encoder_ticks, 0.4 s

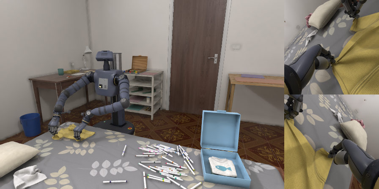R joints 57 25 -72 72 46 -46 20, 664 -86 46, 6 -1 -100, 87 49 5, 0, tips 12 58 116, 20 46 121, 4 61 127, -12 50 121, -28 53 109. L joints 58 35 -83 88 32 -49 54, 608 123 30, 6 0 -100, -96 27 -6, 0, tips 14 -63 114, 21 -47 122, 3 -53 123, -12 -50 122, -27 -52 109. Torso joints 374. Base. Camera 1508 1233 791, -84 -46 -28, -48 88 0
2702,2332,1232,2863,2573,1525,2281,0,12,58,116,20,46,121,4,61,127,-12,50,121,-28,53,109,2712,2452,1099,3054,2407,1487,2661,0,14,-63,114,21,-47,122,3,-53,123,-12,-50,122,-27,-52,109,374,0,0,2048

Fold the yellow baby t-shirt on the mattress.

2694,2348,1237,2904,2537,1520,2317,0,21,79,102,19,33,114,5,45,119,-12,50,121,-28,52,109,2704,2459,1103,3073,2372,1484,2680,0,20,-77,104,19,-34,115,4,-45,119,-12,-50,122,-27,-52,109,374,0,0,2048
